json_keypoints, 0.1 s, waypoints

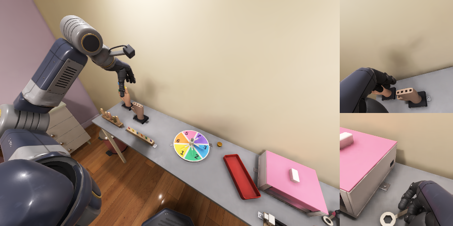R 332 -601 25, 9 49 -87, 98 -18 0, 23, tips 17 20 106, 17 74 108, 7 43 74, -9 40 66, -21 39 59. L 485 336 395, 0 0 -100, -99 -16 0, 96, tips 15 12 123, 21 -106 124, 4 -106 125, -13 -107 122, -28 -104 102. Base. Camera 112 24 655, 70 22 -68, 30 -95 0
{"right": {"points": [321.5, -660.5, 129.3, 310.5, -597.5, 25.5, 353.2, -605.4, 25.3], "thumb": [16.9, 20.2, 106.3], "index": [16.7, 73.9, 107.7], "middle": [6.5, 43.4, 73.9], "ring": [-9.5, 40.2, 65.9], "little": [-21.0, 39.5, 59.1]}, "left": {"points": [485.0, 336.0, 515.4, 427.9, 326.2, 395.4, 542.3, 345.3, 395.5], "thumb": [15.0, 12.0, 123.1], "index": [21.1, -105.6, 124.2], "middle": [4.0, -106.2, 125.3], "ring": [-12.6, -106.9, 121.5], "little": [-28.2, -104.4, 102.2]}, "base": [0.0, 0.0, 0.000]}

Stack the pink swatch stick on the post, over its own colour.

{"right": {"points": [321.8, -659.5, 129.6, 310.8, -596.6, 25.7, 353.5, -604.4, 25.5], "index": [16.7, 74.0, 107.7], "middle": [6.5, 43.4, 74.1], "little": [-21.7, 39.5, 58.7]}, "left": {"points": [484.8, 336.7, 515.3, 427.8, 326.8, 395.3, 542.2, 345.9, 395.4]}, "base": [0.2, 0.7, 0.000]}
